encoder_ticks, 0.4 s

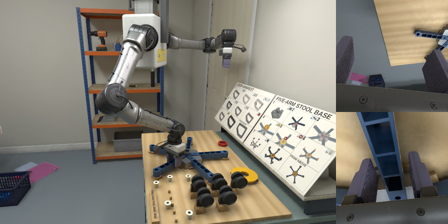R joints -12 53 -39 108 32 -64 -14, 234 -346 876, 0 0 -100, -83 56 0, 44. L joints 83 36 -77 112 88 -100 75, 470 130 1312, 0 0 -100, 0 -100 0, 94. Torso joints 599. Base. Camera 383 -1243 1406, -19 94 -29, 98 20 1
1916,2650,1605,3271,2416,1317,1889,44,2997,2462,1169,3327,3055,908,2905,94,599,0,0,2048

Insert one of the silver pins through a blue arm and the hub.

1901,2699,1620,3318,2442,1313,1892,44,2997,2461,1169,3327,3054,908,2905,94,599,0,0,2048
